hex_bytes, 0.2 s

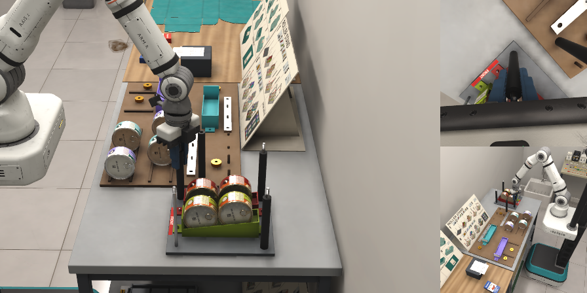R -97 916 1360, 0 100 0, 64 0 76, 18. Base. Camera 1044, 0 54 84, 100 -1 0

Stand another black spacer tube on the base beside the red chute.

80880982D800800800E3F800800800
